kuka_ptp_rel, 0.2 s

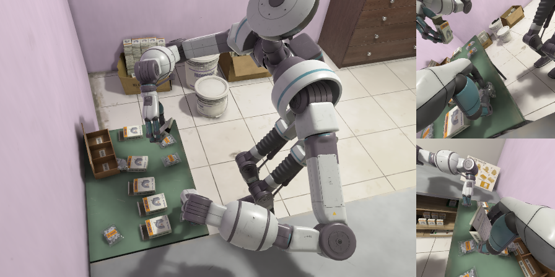R joints 76 43 -46 122 82 -70 4, 574 -13 969, -17 23 -96, 45 88 13, 62, tips 22 18 154, 29 101 155, 6 101 154. L joints 40 60 -16 117 92 -77 -64, 544 304 819, 10 0 -99, 4 100 0, 14, tips 24 -34 133, 26 -82 134, 8 -54 91. Torso joints 418. Base. Camera 728 979 2036, -23 -63 -74, -95 31 3

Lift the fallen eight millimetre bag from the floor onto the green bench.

R: PTP_REL {A1 -1.57, A2 -1.90, A3 0.09, A4 -1.57, A5 1.18, A6 1.21, A7 5.40}
R: GRIP(47.2)
L: PTP_REL {A1 -0.45, A2 -0.55, A3 -0.59, A4 -0.83, A5 -0.75, A6 0.58, A7 -0.92}
L: GRIP(12.7)
